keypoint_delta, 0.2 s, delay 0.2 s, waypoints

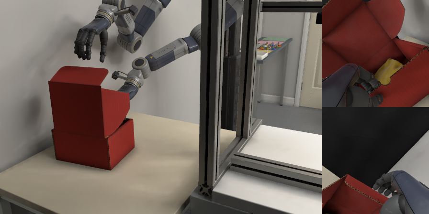R -222 201 1059, -9 95 -28, -42 -29 -86, 64, tips 15 8 124, 21 86 125, 4 87 125, -13 87 121, -27 89 109. L -178 447 1111, -15 94 -30, 44 34 83, 0, tips 18 -42 123, 26 -55 125, 5 -55 124, -12 -53 123, -27 -57 109. Base. Camera 549, -1 34 94, 100 3 0

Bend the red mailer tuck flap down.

R498498501503502504499500496t500501500i500500500m500499500r500499500l500499500 L500500500500501499500500499t498479490i493519490m500502499r501503499l500500500 B500500500
